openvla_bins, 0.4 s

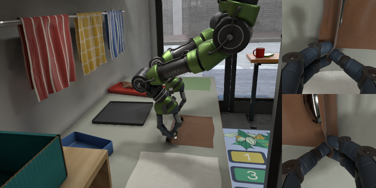R 176 68 1193, 15 94 31, -96 7 27, 0, tips 0 -6 147, 12 4 147, -12 6 148. L 112 153 961, 15 94 31, 96 -7 -27, 0, tips 0 9 145, 12 -3 147, -12 -2 146. Base. Camera 515, -6 -94 -33

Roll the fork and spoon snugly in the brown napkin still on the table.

143 132 125 127 130 122 0 128 128 128 128 128 128 128 128 128 144 132 125 127 130 122 0 128 128 128 128 128 128 128 128 128 128 128 128
